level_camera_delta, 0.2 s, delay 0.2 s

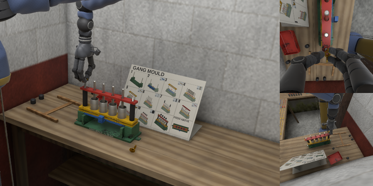R -235 617 1626, -1 100 -2, -53 -3 -85, 8, tips 0 -17 176, 15 15 178, -15 14 178. Base. Camera 860, 2 39 92, 100 -6 0

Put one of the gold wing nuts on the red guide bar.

R505513501500500500492t500508497i500494498m500494498 B500500500
